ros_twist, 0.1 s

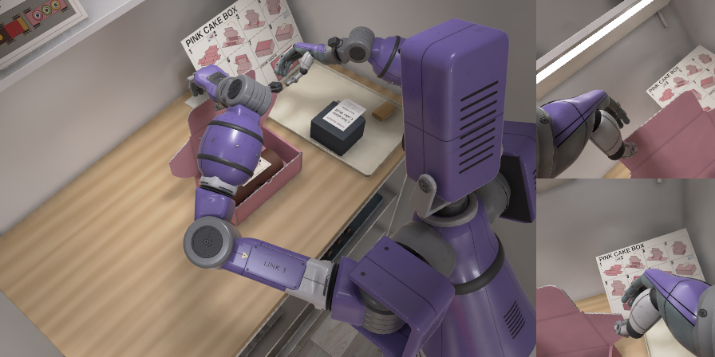R 655 -203 226, 23 73 -64, 95 -30 0, 36, tips 15 21 124, 21 72 126, 4 73 125, -12 73 121. L 645 57 339, 39 -3 -92, -91 14 -39, 36, tips 15 -21 124, 21 -73 125, 4 -72 125, -12 -73 121. Base. Camera -63 572 1178, 43 -42 -80, -72 -70 -2

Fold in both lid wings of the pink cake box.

right_twist: {linear: {x: 0.000, y: 0.000, z: 0.000}, angular: {x: 0.03, y: 0.00, z: 0.02}}
right_gripper: {position: 0.036}
right_thumb: {thumb_x: 0.000, thumb_y: 0.000, thumb_z: 0.000}
right_index: {index_x: 0.000, index_y: 0.000, index_z: 0.000}
right_middle: {middle_x: 0.000, middle_y: 0.000, middle_z: 0.000}
right_ring: {ring_x: 0.000, ring_y: 0.000, ring_z: 0.000}
left_twist: {linear: {x: 0.037, y: -0.073, z: 0.019}, angular: {x: -0.11, y: -0.01, z: 0.42}}
left_gripper: {position: 0.036}
left_thumb: {thumb_x: 0.000, thumb_y: 0.000, thumb_z: 0.000}
left_index: {index_x: 0.000, index_y: 0.000, index_z: 0.000}
left_middle: {middle_x: 0.000, middle_y: 0.000, middle_z: 0.000}
left_ring: {ring_x: 0.000, ring_y: 0.000, ring_z: 0.000}
cmd_vel: {linear: {x: 0.000, y: 0.000}, angular: {z: 0.00}}
